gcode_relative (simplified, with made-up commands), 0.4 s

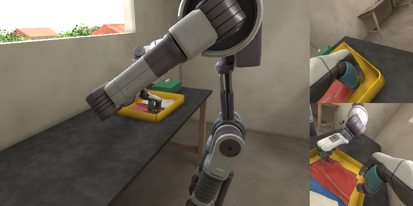R 547 -425 153, 0 0 -100, 24 97 0, 29, tips 21 34 153, 30 83 154, 6 83 154. L 360 -291 22, -2 -1 -100, 53 85 -2, 0, tips 22 -51 149, 25 -67 151, 9 -54 82. Base. Camera -16 906 565, 28 -90 -35, -96 -29 -3

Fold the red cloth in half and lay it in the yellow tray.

T1 G91 G1 X0.0 Y0.0 Z0.0 A0.0 B0.0 C0.0 S28.6
T2 G91 G1 X1.3 Y2.0 Z0.3
T2 M100 (thumb) -0.6 7.1 3.2
T2 M100 (index) -0.3 -7.2 3.7
T2 M100 (middle) 0.0 -1.7 -2.0
